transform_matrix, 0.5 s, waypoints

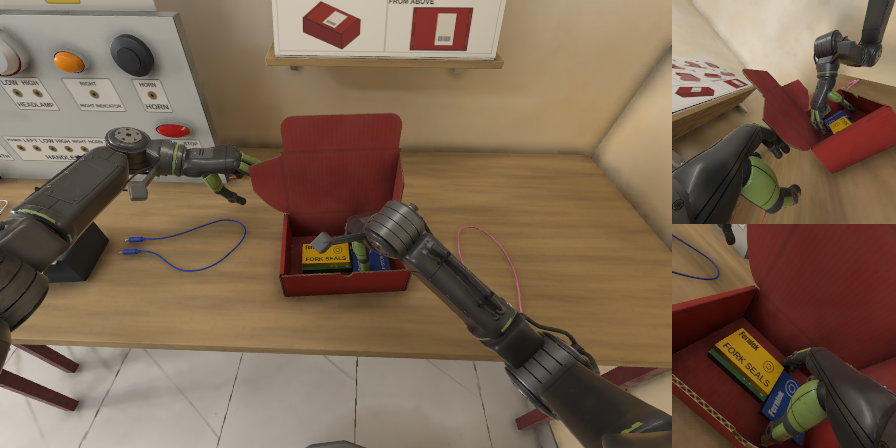R 486 -97 21, 0 -1 -100, 100 10 0, 93, tips 15 -7 124, 24 100 126, 6 100 125, -10 40 66, -21 39 59. L 604 111 112, 4 -50 -86, -7 86 -50, 47, tips 15 -16 124, 24 -78 125, 6 -78 125, -10 -40 66, -21 -39 59. Base. Camera 103 -8 547, 67 -7 -74, -11 -99 0
right matrix: -0.100 0.995 0.000 0.486 0.995 0.100 -0.007 -0.097 -0.007 -0.001 -1.000 0.021; gripper: 0.093; thumb: 0.015 -0.007 0.124; index: 0.024 0.100 0.126; middle: 0.006 0.100 0.125; ring: -0.010 0.040 0.066; little: -0.021 0.039 0.059
left matrix: -0.997 -0.069 0.041 0.604 -0.081 0.861 -0.503 0.111 0.000 -0.505 -0.863 0.112; gripper: 0.047; thumb: 0.015 -0.016 0.124; index: 0.024 -0.078 0.125; middle: 0.006 -0.078 0.125; ring: -0.010 -0.040 0.066; little: -0.021 -0.039 0.059
base: 0.000 0.000 0.000

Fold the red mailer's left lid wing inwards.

right matrix: -0.100 0.995 -0.001 0.486 0.995 0.100 -0.008 -0.096 -0.008 -0.001 -1.000 0.009; middle: 0.006 0.101 0.125; ring: -0.011 0.040 0.066; little: -0.022 0.039 0.059
left matrix: -0.997 -0.070 0.042 0.603 -0.082 0.861 -0.502 0.112 -0.001 -0.504 -0.864 0.112; ring: -0.010 -0.041 0.066; little: -0.021 -0.039 0.060
